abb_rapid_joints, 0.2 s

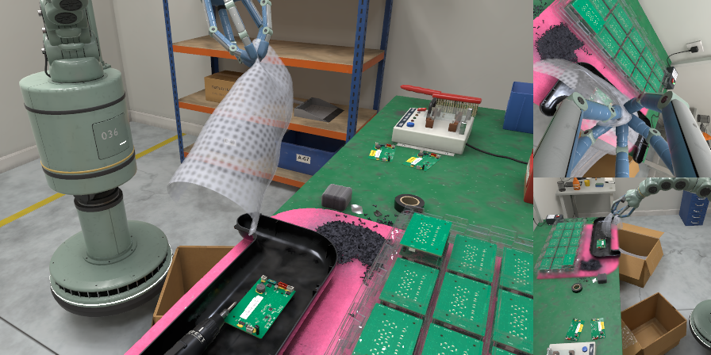R joints 35 18 -17 3 -5 22 103, 789 -211 1102, 63 -39 -67, -31 -92 25, 0, tips 0 -6 191, 12 -4 192, 5 6 192, -1 2 192, -11 -3 192. Torso joints 41. Camera 1155 -804 1241, -44 77 -46, 87 50 0
MoveAbsJ [35.2,18.2,-16.7,3.2,-5.2,21.9,102.9], vmax, fine, tool0;
g_MoveTo 0.0;
Set_thumb [0.0,-6.3,191.4];
Set_index [11.7,-3.8,192.2];
Set_middle [4.6,6.3,191.8];
Set_ring [-1.2,1.7,191.6];
Set_little [-10.6,-3.4,191.7];
Set_torso [40.8];

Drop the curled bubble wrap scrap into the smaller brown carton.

MoveAbsJ [35.2,17.2,-16.8,4.4,-2.9,21.2,102.2], vmax, fine, tool0;
g_MoveTo 70.8;
Set_thumb [0.0,31.6,168.9];
Set_index [-40.1,12.8,157.9];
Set_middle [-26.7,-36.6,156.5];
Set_ring [27.6,-38.7,156.4];
Set_little [39.7,13.0,158.3];
